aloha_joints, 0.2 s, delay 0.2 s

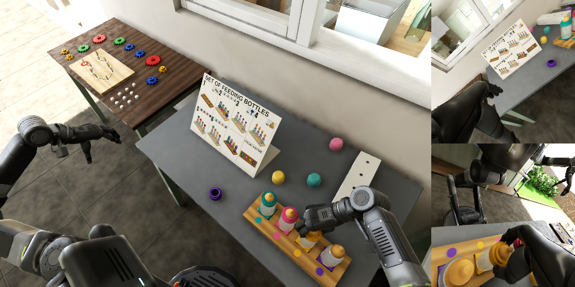R joints 102 62 -107 90 132 -83 -95, 408 -299 142, 0 0 -100, -45 89 0, 44, tips 14 17 124, 24 76 125, 6 75 125, -10 40 61, -21 39 55. L joints 101 103 -71 118 103 -77 -2, 330 432 294, 0 -1 -100, -94 34 0, 96, tips 15 12 123, 21 -106 124, 4 -106 125, -13 -107 122, -28 -104 102. Torso joints 279. Base. Camera 97 -199 974, 49 33 -81, 45 -89 -10
[1.760, 1.801, -1.245, 2.066, 1.803, -1.339, -0.037, 1.00, 0.015, 0.012, 0.123, 0.021, -0.106, 0.124, 0.004, -0.106, 0.125, -0.013, -0.107, 0.122, -0.028, -0.104, 0.102, 1.779, 1.081, -1.873, 1.569, 2.298, -1.442, -1.661, 0.46, 0.014, 0.017, 0.124, 0.024, 0.076, 0.125, 0.006, 0.075, 0.125, -0.010, 0.040, 0.061, -0.021, 0.039, 0.055, 0.279, 0.000, 0.000, 0.000]

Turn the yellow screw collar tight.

[1.760, 1.802, -1.248, 2.068, 1.801, -1.337, -0.037, 1.00, 0.015, 0.012, 0.123, 0.021, -0.106, 0.124, 0.004, -0.106, 0.125, -0.013, -0.107, 0.122, -0.028, -0.104, 0.102, 1.834, 1.181, -1.932, 1.679, 2.279, -1.237, -1.399, 0.30, 0.019, 0.051, 0.114, 0.022, 0.057, 0.121, 0.005, 0.058, 0.119, -0.010, 0.041, 0.058, -0.021, 0.040, 0.053, 0.280, 0.000, 0.000, 0.000]
